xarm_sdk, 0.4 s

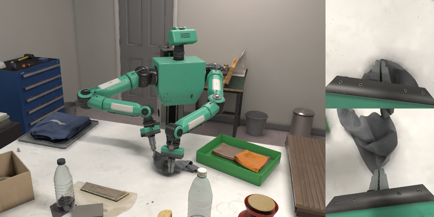R 486 -270 879, 35 12 -93, 50 -86 8, 2. L 670 -220 840, 16 -10 -98, -55 -84 0, 3. Base. Camera 1968 -614 1687, -90 24 -35, 25 97 2
right.set_servo_cartesian([485.6, -270.2, 879.1, 175.3, -20.9, 31.5])
right.set_gripper_position(15)
left.set_servo_cartesian([670.2, -219.9, 839.9, -179.8, -10.5, -33.1])
left.set_gripper_position(20)
base.move(0.0, 0.0, 0.0)

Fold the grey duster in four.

right.set_servo_cartesian([484.7, -272.1, 888.3, 175.2, -20.0, 32.5])
right.set_gripper_position(31)
left.set_servo_cartesian([671.6, -217.1, 854.1, -179.8, -10.5, -33.1])
left.set_gripper_position(15)
